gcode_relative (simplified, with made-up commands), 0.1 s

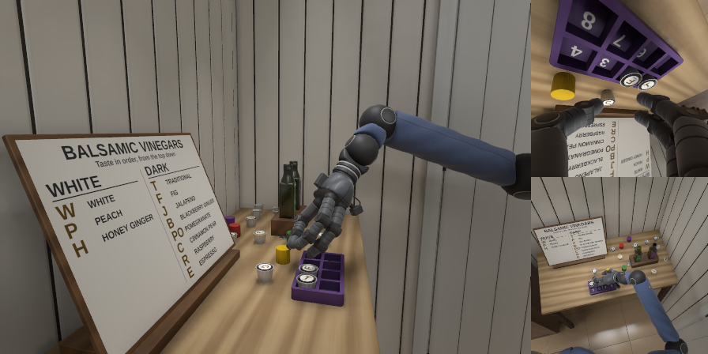R 717 -49 909, 13 68 -72, -88 42 24, 49, tips 0 -36 177, 15 35 178, -15 35 178. Base. Camera 336 425 1145, 71 -69 -15, -70 -72 0

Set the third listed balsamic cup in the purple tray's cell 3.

G91 G1 X15.3 Y-4.6 Z0.9 A-1.7 B1.2 C-3.7 S49.7
